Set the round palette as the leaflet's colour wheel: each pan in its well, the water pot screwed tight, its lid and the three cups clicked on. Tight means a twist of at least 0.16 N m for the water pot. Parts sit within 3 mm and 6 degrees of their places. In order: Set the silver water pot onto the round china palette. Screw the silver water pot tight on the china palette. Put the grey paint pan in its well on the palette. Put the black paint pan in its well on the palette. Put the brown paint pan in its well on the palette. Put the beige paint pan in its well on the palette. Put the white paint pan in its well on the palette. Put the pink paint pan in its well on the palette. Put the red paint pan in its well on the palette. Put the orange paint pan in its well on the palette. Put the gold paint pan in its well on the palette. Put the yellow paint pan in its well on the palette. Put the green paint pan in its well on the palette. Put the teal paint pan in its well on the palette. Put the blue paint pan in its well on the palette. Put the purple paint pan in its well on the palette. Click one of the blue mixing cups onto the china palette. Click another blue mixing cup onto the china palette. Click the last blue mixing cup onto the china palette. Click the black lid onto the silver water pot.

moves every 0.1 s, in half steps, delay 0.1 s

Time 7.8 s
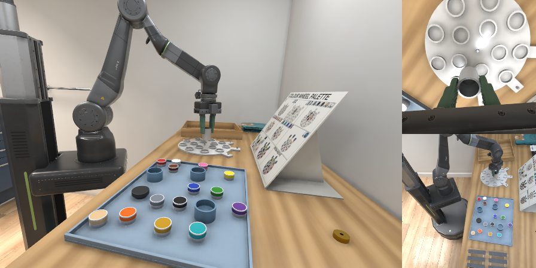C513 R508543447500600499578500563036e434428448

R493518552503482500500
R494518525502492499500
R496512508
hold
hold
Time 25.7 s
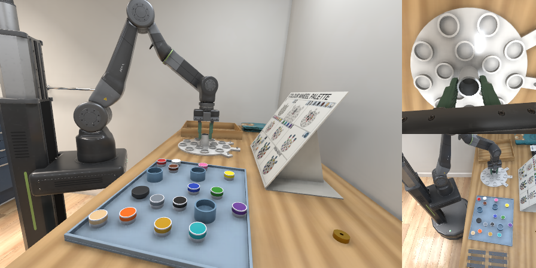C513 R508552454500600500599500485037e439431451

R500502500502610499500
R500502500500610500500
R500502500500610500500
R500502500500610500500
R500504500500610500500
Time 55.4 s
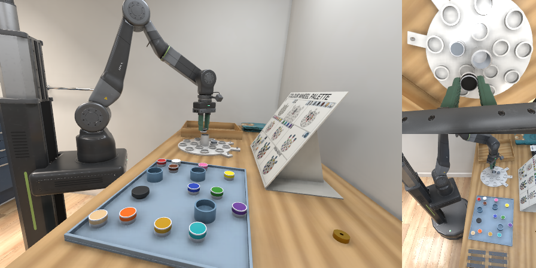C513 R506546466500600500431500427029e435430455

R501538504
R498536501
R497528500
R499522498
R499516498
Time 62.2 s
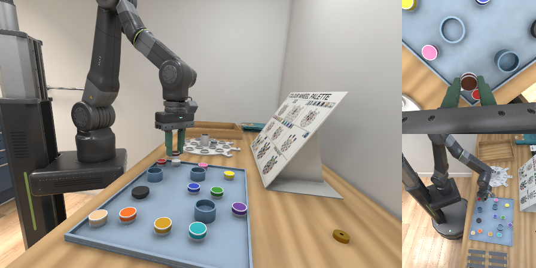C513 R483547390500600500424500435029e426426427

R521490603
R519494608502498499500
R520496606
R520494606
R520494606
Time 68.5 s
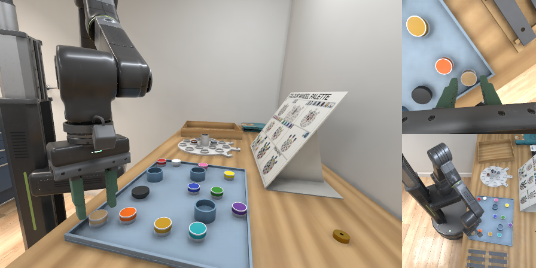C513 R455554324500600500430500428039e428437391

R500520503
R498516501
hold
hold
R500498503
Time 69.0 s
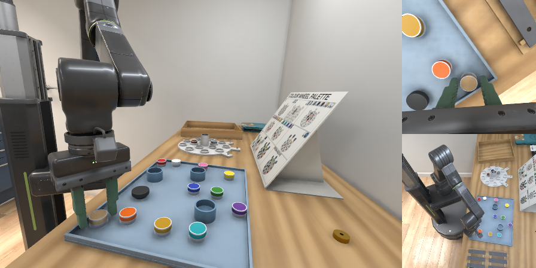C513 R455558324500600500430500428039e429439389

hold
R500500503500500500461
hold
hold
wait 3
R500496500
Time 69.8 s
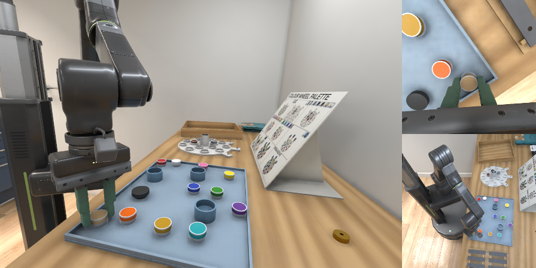C513 R455558324500600500430500428029e429439389

R500482500
R500466503
R500462503
R498468501
R500482500
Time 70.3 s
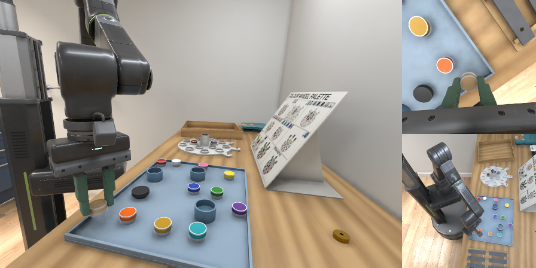C513 R455552324500600500430500428029e427436392

hold
hold
hold
R504486515500502500500
R510476533500504500500
R522478564500508500500
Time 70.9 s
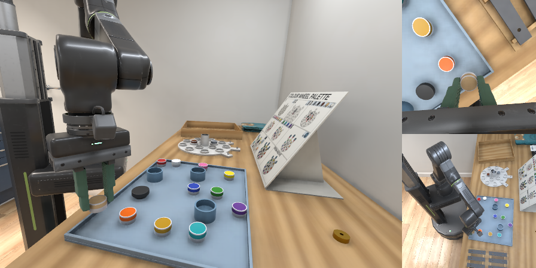C513 R456549326500600500429500429029e426434395

R535488590500512500500
R541494603500514500500
R540498606502516499500
R542498605502516499500
R542498605502514499500
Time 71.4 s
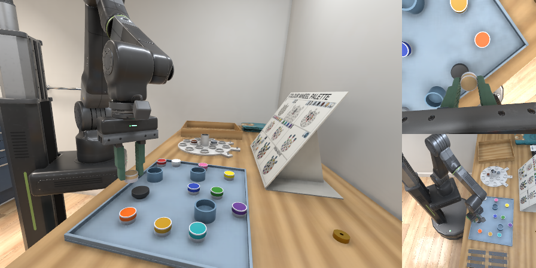C513 R465547350500600500421500438029e425428411

R542500605502514499500
R540500606502514499500
R540498606500514500500
R542498605500516500500
R542500605502516499500
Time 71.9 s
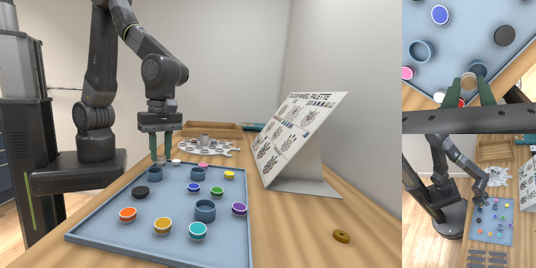C513 R476547378500600499414499449029e424425424

R542498605502514499500
R540498606502514499500
R543500606503514500500
R542500605503516500500
R542498605502516499500
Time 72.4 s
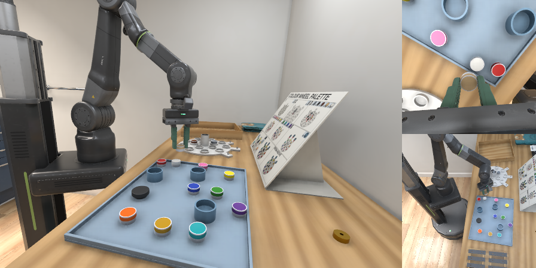C513 R487547406500600500408500462029e426425434

R542498605502514499500
R542500605502514499500
R541502603502514499500
R540504596502514499500
R531510575502510499500
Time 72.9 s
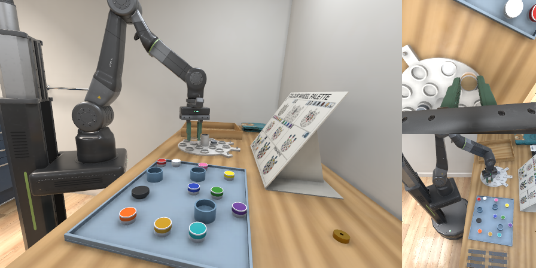C513 R498547434500600499403500475029e430427444

R523518551502506499500
R510526525502504499500
R502530509
R500526500
R499522498
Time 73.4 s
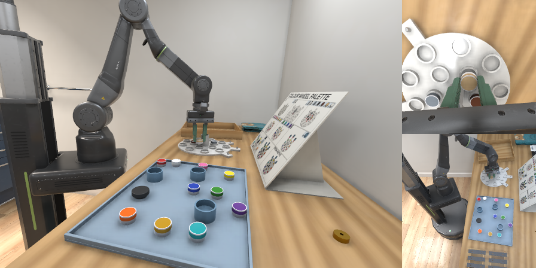C513 R501554443501600500402501479029e436429447

R499516498500500500500
R497514500
hold
hold
hold
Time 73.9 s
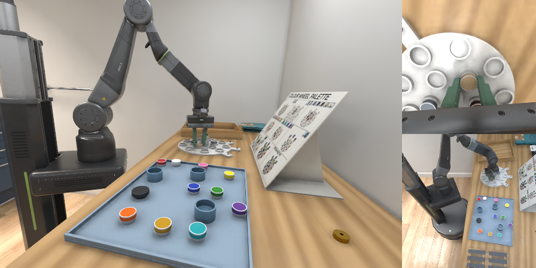C513 R501557443500600500402500479029e439430447

R500500500500500500515
R500500500500500500510
hold
hold
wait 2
R497490500
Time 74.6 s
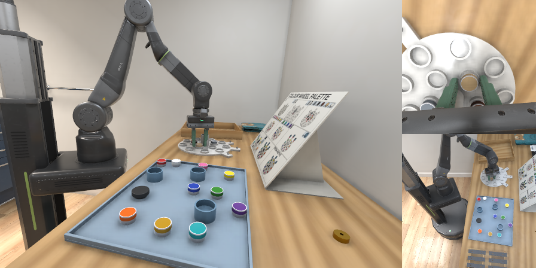C513 R502557443500600500402500479039e439430447

R496474498
R491464479500492500500
R478464446500480500500
R467472419500472500500
R461484409500468500500
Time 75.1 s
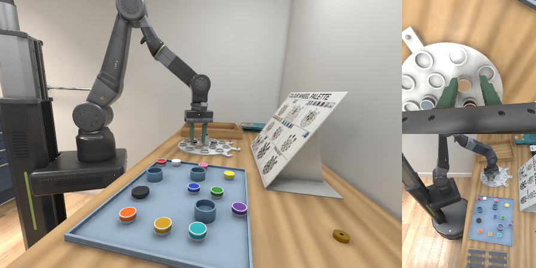C513 R498550433501600500406501467039e431427442

R460494407498466501500
R458498405498466501500
R458500405498466501500
R460502404497466500500
R462506410497468500500
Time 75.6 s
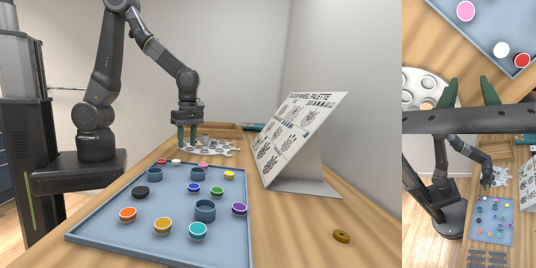C513 R488549408500600500420500440039e427425433

R465514420498472501500
R474520441498478501500
R485522468500488500500
R494518489
hold
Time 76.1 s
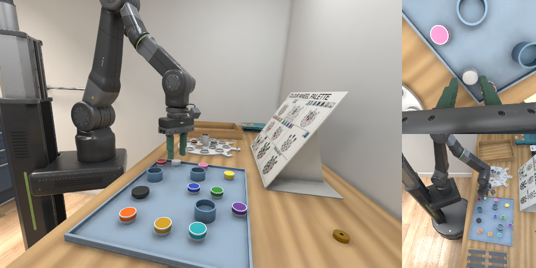C513 R482554395500600501431501428039e430427427

hold
R498498501
hold
R498504501
R498512501
R498518501
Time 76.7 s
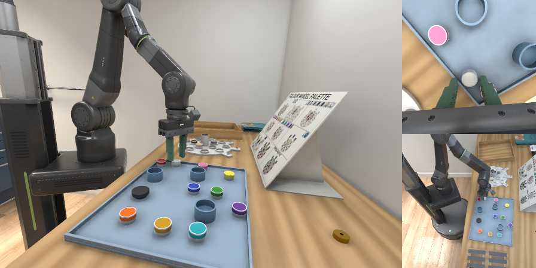C513 R482555395500600500431500428039e431427427

R497518500
R497512500
R498504501
hold
hold
hold
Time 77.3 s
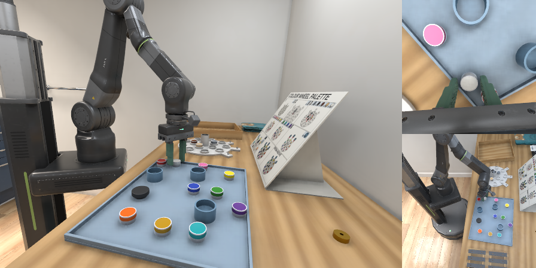C513 R482558395500600500431500428039e433428426

R498500501500498500461
hold
hold
hold
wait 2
R500490500
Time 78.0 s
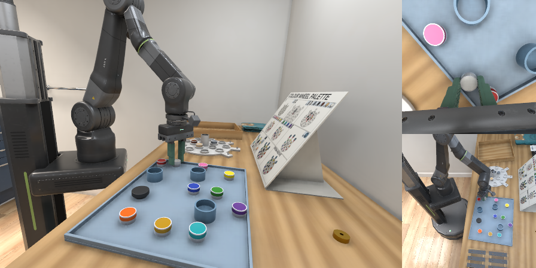C513 R482558395500600501431500427029e433428426

R500474500
R498464501
R498464501
R498474501
hold
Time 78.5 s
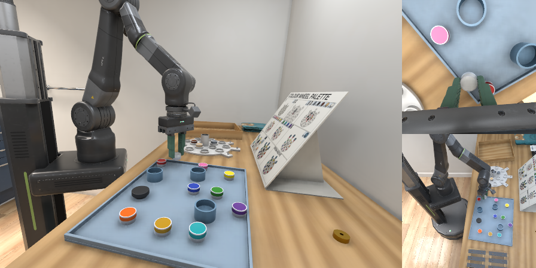C513 R482551395500600500431500427029e427426428

hold
hold
hold
R506488511
R514478524
R533478551
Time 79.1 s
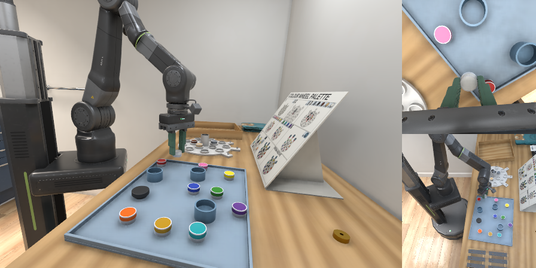C513 R484549397500600500431500427029e426425429

R548486574
R558494587
R560498588
R560500588
R560500588
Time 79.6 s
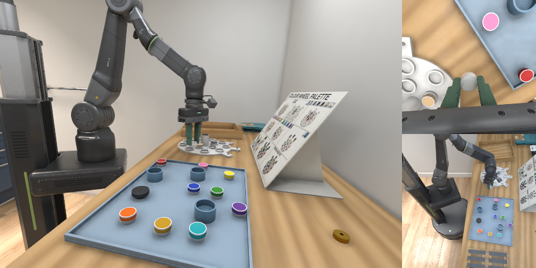C513 R498547418500600500432500427029e432427437

R558498587
R558500587
R555502582
R548506574
R535512554
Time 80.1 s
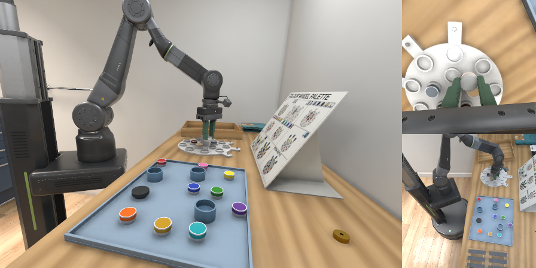C513 R513548440500600500432500427029e441431446

R520520532
R509526511
R501528502
R497524500
R498520501
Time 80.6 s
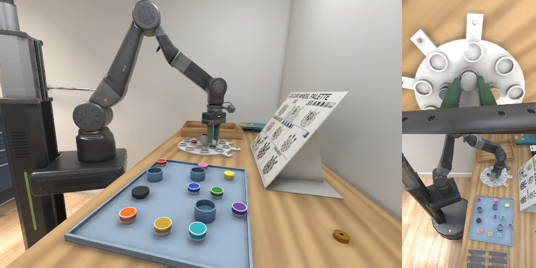C513 R516554445500600500431500427029e447434448

R498516501
R499512498
R497506500
hold
hold
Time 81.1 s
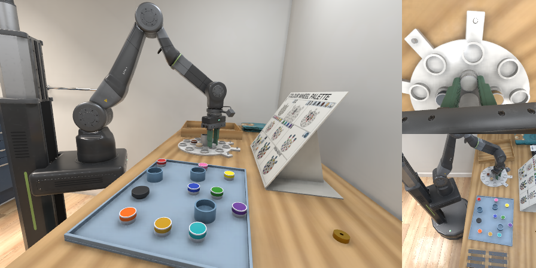C513 R516557445500600500432500427029e448435449

hold
R498500501500500500514
R498500501500500500510
hold
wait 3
R498488497
